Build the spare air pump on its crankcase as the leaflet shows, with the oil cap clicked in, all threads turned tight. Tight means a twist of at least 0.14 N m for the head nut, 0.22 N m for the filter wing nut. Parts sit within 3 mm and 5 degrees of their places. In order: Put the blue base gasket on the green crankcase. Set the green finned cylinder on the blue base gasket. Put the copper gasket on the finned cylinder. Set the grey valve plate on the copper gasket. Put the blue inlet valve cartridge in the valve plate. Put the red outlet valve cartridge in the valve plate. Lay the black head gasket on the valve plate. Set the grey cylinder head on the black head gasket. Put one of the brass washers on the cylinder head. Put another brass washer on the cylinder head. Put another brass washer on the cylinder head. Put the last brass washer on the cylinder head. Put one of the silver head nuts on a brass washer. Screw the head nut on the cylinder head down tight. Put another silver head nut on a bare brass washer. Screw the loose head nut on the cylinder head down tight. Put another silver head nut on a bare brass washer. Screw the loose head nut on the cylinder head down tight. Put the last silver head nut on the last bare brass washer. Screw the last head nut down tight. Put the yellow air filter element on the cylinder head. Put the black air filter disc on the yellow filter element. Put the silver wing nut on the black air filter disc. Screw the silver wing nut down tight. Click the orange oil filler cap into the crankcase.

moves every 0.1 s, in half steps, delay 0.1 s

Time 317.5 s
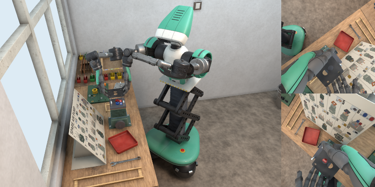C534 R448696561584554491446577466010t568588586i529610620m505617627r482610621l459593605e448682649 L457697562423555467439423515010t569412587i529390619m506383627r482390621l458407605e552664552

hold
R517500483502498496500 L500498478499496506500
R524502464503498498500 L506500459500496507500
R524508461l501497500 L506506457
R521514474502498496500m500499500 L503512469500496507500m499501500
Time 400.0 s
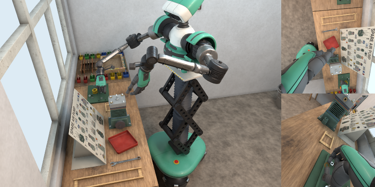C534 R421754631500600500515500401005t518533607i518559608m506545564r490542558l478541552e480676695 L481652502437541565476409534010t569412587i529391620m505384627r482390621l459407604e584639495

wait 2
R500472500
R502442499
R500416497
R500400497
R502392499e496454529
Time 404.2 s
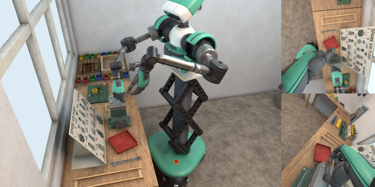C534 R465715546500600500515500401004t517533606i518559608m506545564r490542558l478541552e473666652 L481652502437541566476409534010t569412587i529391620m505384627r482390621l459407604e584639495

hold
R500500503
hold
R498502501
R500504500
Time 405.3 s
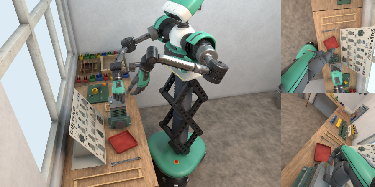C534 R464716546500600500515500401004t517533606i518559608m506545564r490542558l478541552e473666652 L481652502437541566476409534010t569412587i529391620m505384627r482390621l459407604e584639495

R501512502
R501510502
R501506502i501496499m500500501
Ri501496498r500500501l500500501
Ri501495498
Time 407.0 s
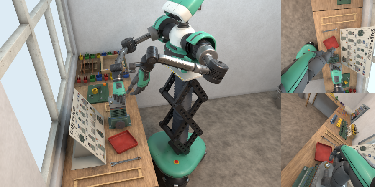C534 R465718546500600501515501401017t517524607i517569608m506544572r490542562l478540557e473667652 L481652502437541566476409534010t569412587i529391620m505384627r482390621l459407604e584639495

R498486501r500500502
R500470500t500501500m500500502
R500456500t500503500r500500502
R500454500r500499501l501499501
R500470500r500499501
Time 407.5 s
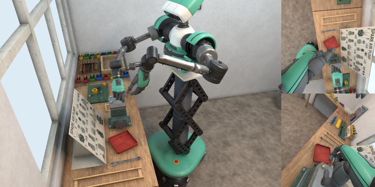C534 R464711547500600500515500401016t517525607i517568608m506544574r490541565l478539559e472664652 L481652502437541566476409534010t569412587i529391620m505384627r482390621l459407604e584639495

Rt500501500r500499501
hold
hold
R480484514499508498500i500499500
R459466529499518496500t500503499i500497499m500500498r500500499l500501498
R438450543498526494500t500501500i500499500m500500499r500500501l500501500e485474542
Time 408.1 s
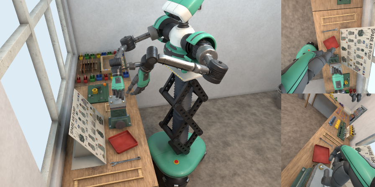C534 R463708547501600500513500401014t517526606i517568608m506544574r490540566l479539559e472663653 L481652502437541566476409534010t569412587i529391620m505384627r482390621l459407604e584639495

R426446551497530492500t500503499i500497499m500500498r500500499l500500499e485472549
R419450559497532492500t500499500i500500501m500500501r500500501l500500501e488476552
R416464565499534491500
R418478572497536492500l500500501
R420498578498536494500m500500501
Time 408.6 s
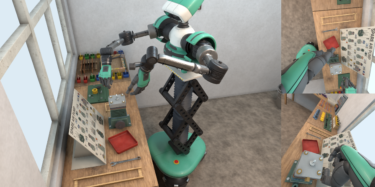C534 R444696561507600497485498401012t517528606i517566608m506543573r490540566l479539559e468657666 L481652502437541566476409534010t569412587i529391620m505384627r482390621l459407604e584639495

R423512583499534496500
R429520584501532494500e506500557
R436528586502530496500e508500558
R440532588502530499500e511504558
R444538590502530499500e514506556
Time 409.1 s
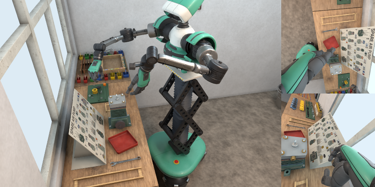C534 R423700586510599493453499412013t517527606i517566608m506543574r490540566l479539560e470658685 L481652502437541566476409534010t569412587i529391620m505384627r482390621l459407604e584639495

R446538591502528499500
R452540592503526500500
R456544594503526500500
R459546595503526500500
R462546592504524502500
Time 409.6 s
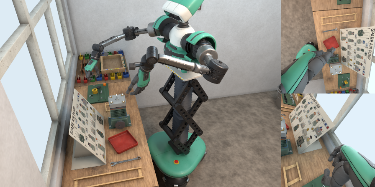C534 R410710608509599492434500425013t517527606i517566608m506543574r490540566l479539560e474660696 L481652502437541566476409534010t569412587i529391620m505384627r482390621l459407604e584639495

R465548593504522502500
R469550592504522502500e518500536
R472556593506522501500e517500532
R475560590504520502500e517506527
R478564588505518504500
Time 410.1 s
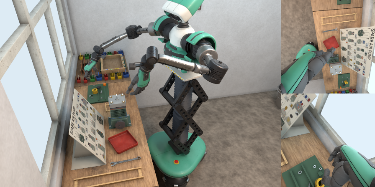C534 R401723633506600494419502441013t517527606i517566608m506543574r490540566l479539560e479661706 L481652502437541566476409534010t569412587i529391620m505384627r482390621l459407604e584639495

R482568586505518504500
R482572583505518504500
R484574582505516504500
R486574578505516504500
R487570575505516504500
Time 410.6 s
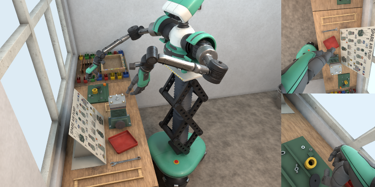C534 R395744659503600498410501457013t517527606i517566608m506543574r490540566l479539560e484666711 L481652502437541565476409534010t569412587i529391620m505384627r482390621l459407604e584639495

R490556563504512502500
R493540546502508503500
R494520523501506502500
hold
hold
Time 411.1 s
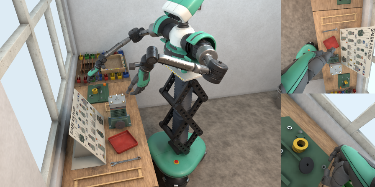C534 R393755671501600500407501465013t517527606i517566608m506543574r490540566l479539560e485669710 L481652502437541565476409534010t569412587i529391620m505384627r482390621l459407604e584639495

R502500499
R500502500
R500514500501500502500
R502528499501502502500
R502532499
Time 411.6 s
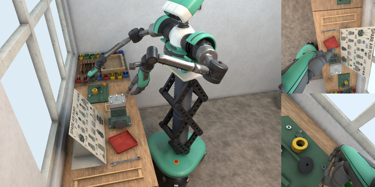C534 R393756671500600500406500465013t517527606i517566608m506543574r490540566l479539560e485670709 L481652502437541565476409534010t569412587i529391620m505384627r482390621l459407604e584639495

R500528500
R500522500
R500516500
R500508500
hold
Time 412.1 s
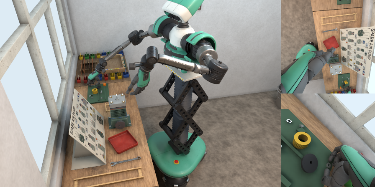C534 R393763671500600500406500466012t517527606i518566607m506543574r490540566l479539560e484674706 L481652502437541566476409534010t569412587i529391620m505384627r482390621l459407604e584639495

Ri500501501
hold
Rt500502501i500498501
Rt500505501i500496501
hold
Ri500495501
Rt500502500i500495501
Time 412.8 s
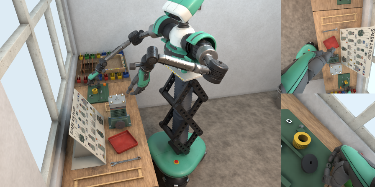C534 R393763671499600500406500466008t517530607i518563608m506543574r490540566l479539560e484674706 L481652502437541566476409534010t569412587i529391620m505384627r482390621l459407604e584639495

Rt500502499
Rt501502500i501495500
Rt501503500i501495500
Rt500500499i500499499
Rt500502498i500498498m500500498r500500498l500500498
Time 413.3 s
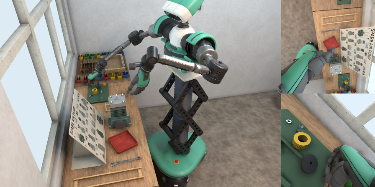C534 R393763671499600500406499466002t518533607i519558608m506543574r490540566l479539560e484674706 L481652502437541566476409534010t569412587i529391620m505384627r482390621l459407604e584639495

Rt500503498i500497498m500500497r500500497l501500497
Rm500500497
Rm500500497r500500497l501501497
R501500502m500500497r500500497
R501494502m500500497l500500498
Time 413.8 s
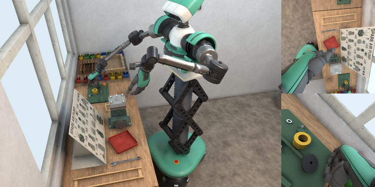C534 R393763671499600500406500466002t518534606i518558607m506543571r490540563l479540556e484674706 L481652502437541566476409534010t569412587i529391620m505384627r482390621l459407604e584639495

R501486502t500503499i501496499m500500497r500500497l500500498e499484508
R500476500
R500468500i501495498m500500497l500501498
R501466502r499501498
R500476500
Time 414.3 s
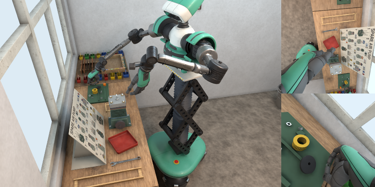C534 R393758671500600500406500466002t518534606i519558608m506544566r490540559l479541553e484670709 L481652502437541566476409534010t569412587i529391620m505384627r482390621l459407604e584639495

hold
Rm500501499r500502499
hold
R502494499
R505474489500496500500
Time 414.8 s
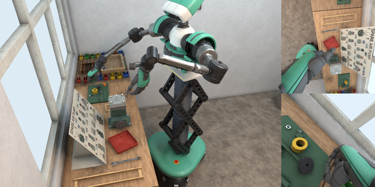C534 R393755671500600500406500466002t518534606i519558608m506544564r490543557l478541552e485669710 L481652502437541566476409534010t569412587i529391620m505384627r482390621l459407604e584639495

R510448479500490500500
R514422471500484500500
R516404464500482500500
R519398460500482500500
R520398459500480500500
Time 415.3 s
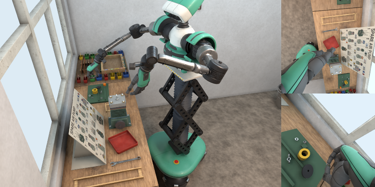C534 R397735663499600501411500454002t518534606i519558608m506544564r490543557l478541552e487661716 L481652502437541566476409534010t569412587i529391620m505384627r482390621l459407604e584639495

R521402454499476498500
R522408448499474498500
R530432435500470500500e492482496
R535454424500464500500e486490488
R539478419499462498500e484502480
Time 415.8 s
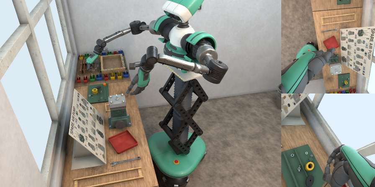C534 R404714647499600500427499432002t518534606i519558608m506544564r490543557l478541552e486656717 L481652502437541566476409534010t569412587i529391620m505384627r482390621l459407604e584639495

R541494418500462497500e482512474
R538498418500462500500e478510469
R538500418500460500500
R538500418499462498500
R539500419499462498500
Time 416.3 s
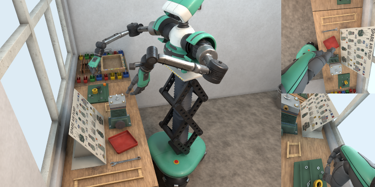C534 R414714625500600501455500411002t518534606i519558608m506544564r490543557l478541552e480659708 L481652502437541565476409534010t569412587i529391620m505384627r482390621l459407604e584639495

R539500419498462501500
R538500418498462501500
R538500418499462498500
R538498418499462498500e477506438
R539498419500462500500
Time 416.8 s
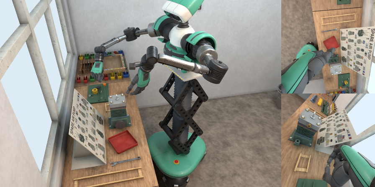C534 R423714605500600500486500401002t518534606i519558608m506544564r490543557l478541552e475662697 L481652502437541565476409534010t569412587i529391620m505384627r482390621l459407604e584639495

R539498419500464500500
R539500419500464500500
R538500418500462500500
R538500418498462501500
R538498418498462501500
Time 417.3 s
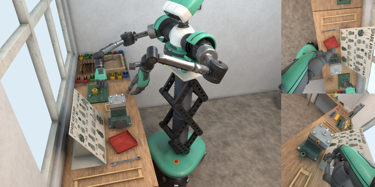C534 R435714580500600500525500403002t518534606i519558608m506544564r490543557l478541552e470665673 L481652502437541565476409534010t569412587i529391620m505384627r482390621l459407604e584639495

R539498419500462500500
R538500422500464500500e506492403
R534500433500470500500e509486415
R525500448500476500500
R512498472500486500500
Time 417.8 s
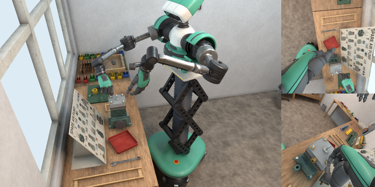C534 R443714563500600500551500414002t518534606i519558608m506544564r490543557l478541552e472663654 L481652502437541565476409534010t569412587i529391620m505384627r482390621l459407604e584639495

R504498492
hold
hold
hold
hold
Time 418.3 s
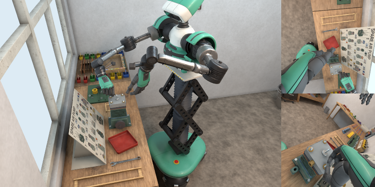C534 R444714561500600500554500416002t518534606i519558608m506544564r490543557l478541552e473662648 L481652502437541565476409534010t569412587i529391620m505384627r482390621l459407604e584639495

R500504497
R499508496
R500508497
R502508499
R500510500
